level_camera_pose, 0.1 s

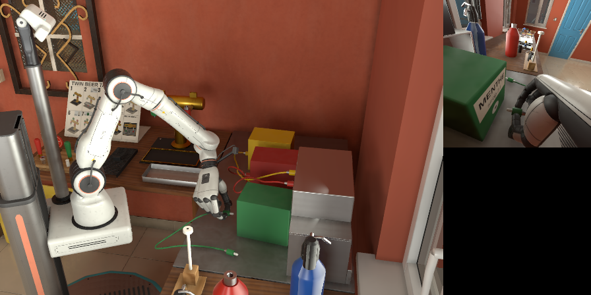R -2 1033 1364, 40 91 -15, -36 0 -93, 4, tips 24 47 154, 27 81 156, 9 65 87, -15 61 79, -32 60 71. Base. Camera 1072, -1 48 88, 100 2 0
R499758591540591485464500407004t500500500i500500500m500500500r500500500l500500500 B500500500

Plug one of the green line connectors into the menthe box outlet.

R500758593540591487465502407000t506531482i505472481m500499501l501500500
